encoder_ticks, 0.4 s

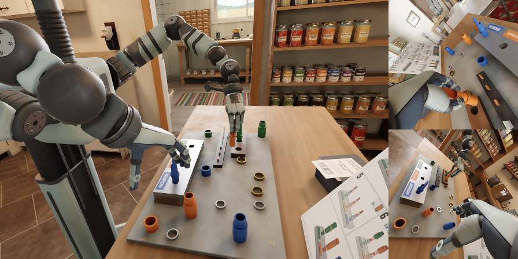R joints 157 66 39 113 53 -33 -89, 435 -271 217, -1 0 -100, 57 82 -1, 81, tips 13 -10 103, 18 89 104, 3 90 105, -11 90 102. L joints 126 27 36 91 10 -33 -81, 545 105 121, 0 0 -100, -29 96 0, 13, tips 13 -27 104, 20 -52 106, 5 -52 105, -8 -34 48. Torso joints 726. Base. Camera 589 -563 460, -23 86 -45, 97 22 -8
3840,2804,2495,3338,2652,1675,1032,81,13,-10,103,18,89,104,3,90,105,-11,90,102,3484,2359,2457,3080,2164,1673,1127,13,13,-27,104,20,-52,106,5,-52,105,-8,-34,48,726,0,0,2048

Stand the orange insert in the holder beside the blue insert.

3839,2803,2495,3337,2651,1675,1032,81,13,-10,103,18,89,104,3,90,105,-11,90,102,3568,2361,2495,3307,2188,1824,1227,0,13,-35,102,19,-47,104,5,-48,104,-8,-35,48,726,0,0,2048
